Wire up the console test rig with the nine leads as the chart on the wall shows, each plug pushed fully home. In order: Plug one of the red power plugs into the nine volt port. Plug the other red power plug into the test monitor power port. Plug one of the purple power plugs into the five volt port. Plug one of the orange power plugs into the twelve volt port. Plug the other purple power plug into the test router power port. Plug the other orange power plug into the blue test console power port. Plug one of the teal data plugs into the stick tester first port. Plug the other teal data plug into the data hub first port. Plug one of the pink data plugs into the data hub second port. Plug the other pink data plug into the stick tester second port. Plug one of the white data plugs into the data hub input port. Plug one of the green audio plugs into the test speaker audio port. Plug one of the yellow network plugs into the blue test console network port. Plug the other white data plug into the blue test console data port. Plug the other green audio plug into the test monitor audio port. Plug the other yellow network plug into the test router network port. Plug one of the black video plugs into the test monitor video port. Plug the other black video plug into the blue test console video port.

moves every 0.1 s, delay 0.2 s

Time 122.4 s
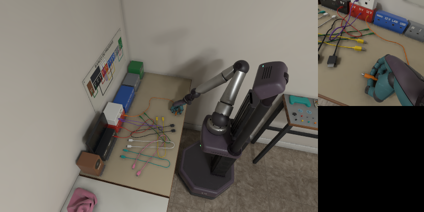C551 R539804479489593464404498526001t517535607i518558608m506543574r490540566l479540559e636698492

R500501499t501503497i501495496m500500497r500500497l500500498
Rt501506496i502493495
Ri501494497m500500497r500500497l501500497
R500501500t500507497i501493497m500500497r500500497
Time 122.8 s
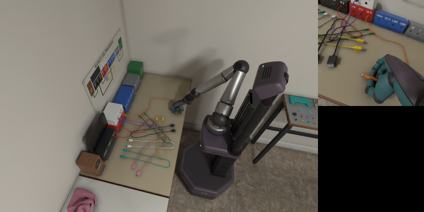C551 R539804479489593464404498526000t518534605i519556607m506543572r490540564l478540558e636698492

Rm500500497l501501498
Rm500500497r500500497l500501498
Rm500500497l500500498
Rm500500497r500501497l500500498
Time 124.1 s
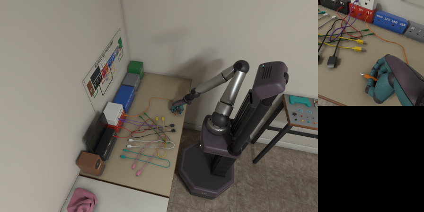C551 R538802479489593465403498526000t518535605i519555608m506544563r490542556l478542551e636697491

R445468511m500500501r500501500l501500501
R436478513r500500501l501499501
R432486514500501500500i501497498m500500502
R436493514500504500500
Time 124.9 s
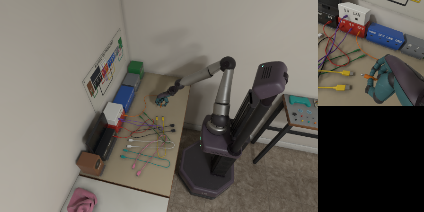C551 R506788486489593464404499529000t518535606i519556608m506545565r490543557l479541552e610689490

R476499505500525500500t501507497i501493496r500501499
R477499505501525500500
R477498505501524500500t500508497i501492496m500501499
R479498505501523500500
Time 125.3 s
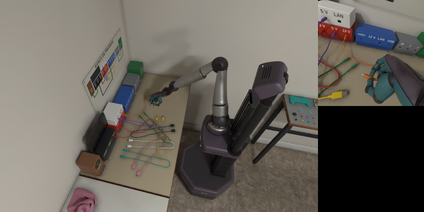C551 R495788488481593468414500551000t518535606i519555608m506545563r490543556l478542551e596684481

R480497505501521501500
R482498504501520501500
R483499504501519500500
R483499504500519500500
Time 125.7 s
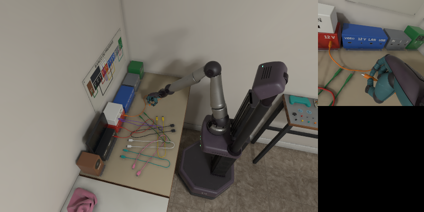C551 R488788490473593474430500571000t518535606i519555608m506545563r490543556l478542551e581679464

R482499504500520500500
R480500505500521500500e456516437
R478501505501523500500t501507496e453524432
R477502505501524500500t501508496
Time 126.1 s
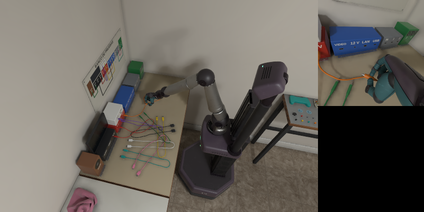C551 R482789492468593480447500585000t518535606i519555609m506545563r490543556l478542551e569680447

R476503505501525500500
R476504505501525500500
R477506504501525500500
R478509504501525500500t501507497i502493496
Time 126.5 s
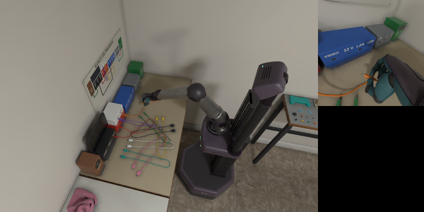C551 R474790494464593488470501595000t518535606i519555608m506545563r490543556l478542551e554688426

R479511504501526500500t500506497i501494496
R479512504500526500500i501493496
R477511505500524500500t501507496i501492495
R475509506500518500500t501508496
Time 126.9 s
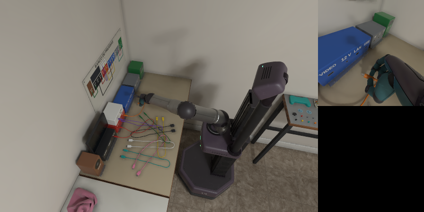C551 R466792495463593499498500600000t518535606i519555608m506545563r490543556l478542551e542706409

R477506506500512500500
R485503505
Rt501507497i502493496
Rt500504498i501495497
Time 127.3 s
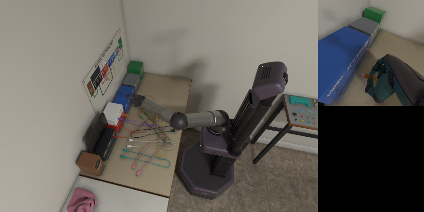C551 R458795497464593508520500598000t518535606i519555608m506545563r490543556l478542551e533722405

Ri501496498m500499501
Rt500503498r500499501l500499501
Rm500499502
Rr500499501
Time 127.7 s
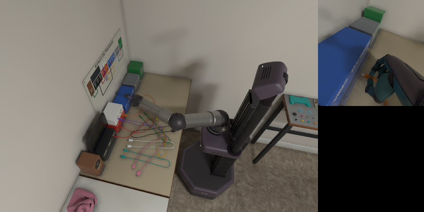C551 R456796498464593508523500597000t518535606i519555608m506545563r490543556l478542551e532724406

hold
R502499501t500504498i500496497l501500501
hold
Rt501505498l501500500
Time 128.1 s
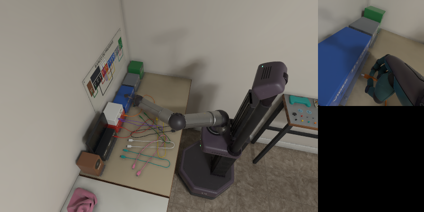C551 R456796498464593508522500597000t518535606i519555608m506544565r490542557l478541552e532724406

R501499501m500500499r499501500
Rr499501499
Rm500501499
hold
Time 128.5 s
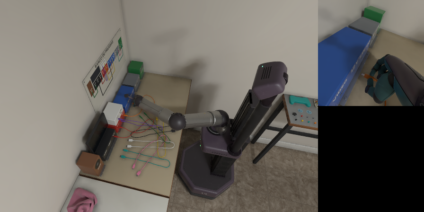C551 R457796498464593508522500597000t518535606i519555608m506544564r490542557l479541552e532723406

R498499502
R494499503500500499500
R490499504499500498500
R488499505499500497500
R489499504
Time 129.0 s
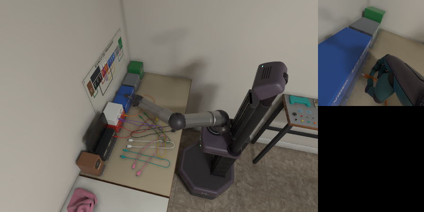C551 R456796498464593508522500597000t518535606i519555608m506545563r490543557l479541552e532724407

R492499503
R494499502
R496499502
hold
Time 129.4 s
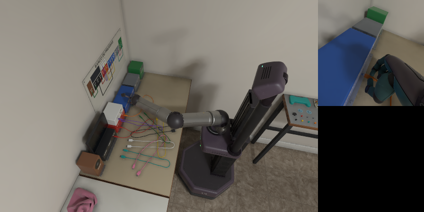C551 R452796499467594508522500597000t518535606i519555608m506545563r490543557l479541552e530726410

Ri501494497l500501499
Rt501506498
Rt501507497i501493496m500500499
Ri502492496
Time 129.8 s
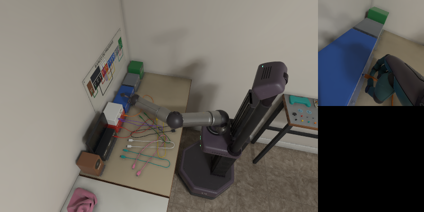C551 R451796499467594508522500597000t518535606i519556608m506545563r490543557l478541552e529726411

Rt502508496i502492495
Rt502514493i503487492m500500501l500499501
Rt503523485i504479483m500499502r500500501
R500499500t505530477i507473475
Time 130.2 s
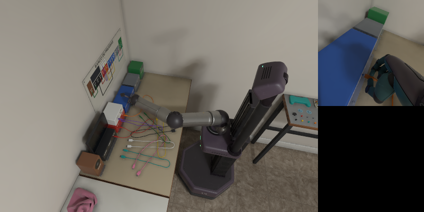C551 R451796500467594508522500597000t518535606i520555608m506545563r490543556l478542551e529727411

R500499501m500500499r500500499l501500500
R499499502500501500500m500501499
R498499502l500501499
R497499502
